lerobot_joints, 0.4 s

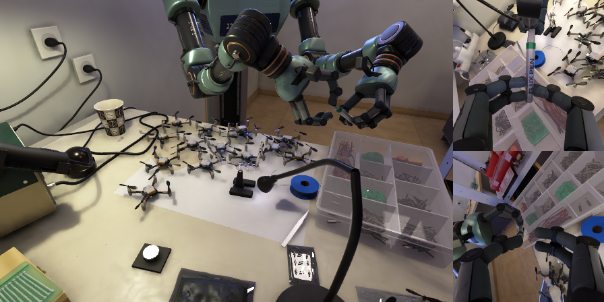R joints 38 -2 88 45 -96 101, 639 -58 909, 31 72 -62, 26 -69 -68, 17, tips 0 -17 128, 12 17 130, -12 17 130. L joints 37 -10 82 34 -91 7, 651 5 867, 32 -69 -64, -92 -6 -40, 6, tips 0 13 128, 12 -10 131, -12 -10 129. Torso joints 578. Camera 1019 -450 1134, -78 31 -55, 37 93 -1
{"right_j1.pos": 37.9, "right_j2.pos": -1.7, "right_j3.pos": 88.3, "right_j4.pos": 44.9, "right_j5.pos": -96.3, "right_j6.pos": 101.0, "right_grip.pos": 13, "right_thumb_x.pos": 0.0, "right_thumb_y.pos": -16.8, "right_thumb_z.pos": 128.4, "right_index_x.pos": 11.5, "right_index_y.pos": 16.8, "right_index_z.pos": 130.5, "right_middle_x.pos": -11.5, "right_middle_y.pos": 16.9, "right_middle_z.pos": 130.3, "left_j1.pos": 36.6, "left_j2.pos": -10.3, "left_j3.pos": 82.2, "left_j4.pos": 33.9, "left_j5.pos": -90.5, "left_j6.pos": 7.2, "left_grip.pos": 5, "left_thumb_x.pos": 0.0, "left_thumb_y.pos": 12.9, "left_thumb_z.pos": 128.4, "left_index_x.pos": 11.5, "left_index_y.pos": -10.2, "left_index_z.pos": 130.8, "left_middle_x.pos": -11.5, "left_middle_y.pos": -9.5, "left_middle_z.pos": 129.3, "t1.pos": 578.5}

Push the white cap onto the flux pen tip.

{"right_j1.pos": 37.7, "right_j2.pos": -3.0, "right_j3.pos": 87.6, "right_j4.pos": 43.5, "right_j5.pos": -95.6, "right_j6.pos": 100.4, "right_grip.pos": 15, "right_thumb_x.pos": 0.0, "right_thumb_y.pos": -18.8, "right_thumb_z.pos": 129.8, "right_index_x.pos": 11.5, "right_index_y.pos": 16.5, "right_index_z.pos": 130.6, "right_middle_x.pos": -11.5, "right_middle_y.pos": 17.0, "right_middle_z.pos": 130.2, "left_j1.pos": 36.8, "left_j2.pos": -10.5, "left_j3.pos": 82.2, "left_j4.pos": 33.7, "left_j5.pos": -90.6, "left_j6.pos": 7.3, "left_grip.pos": 0, "left_thumb_x.pos": 0.0, "left_thumb_y.pos": -1.5, "left_thumb_z.pos": 119.5, "left_index_x.pos": 11.5, "left_index_y.pos": 0.6, "left_index_z.pos": 124.8, "left_middle_x.pos": -11.5, "left_middle_y.pos": 3.2, "left_middle_z.pos": 120.8, "t1.pos": 578.5}
